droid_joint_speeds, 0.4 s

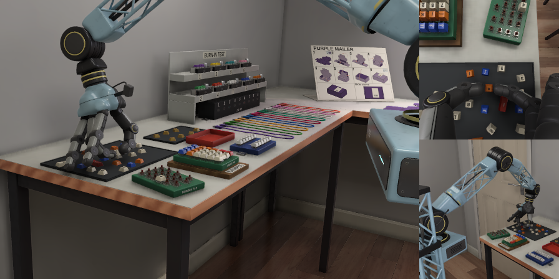R joints 23 54 21 80 -14 71 -70, 738 -110 24, -37 10 -92, 32 95 -3, 17, tips 0 -22 158, 30 123 159, 0 19 160, -30 124 157. Torso joints 454. Camera 286 900 340, 21 -95 -24, -97 -23 4

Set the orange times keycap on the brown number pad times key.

[0.00, 0.05, 0.00, 0.01, 0.00, -0.08, -0.01, 0.89, 0.000, 0.000, 0.000, 0.000, 0.000, 0.000, 0.000, 0.000, 0.000, 0.000, 0.000, 0.000, 0.000]
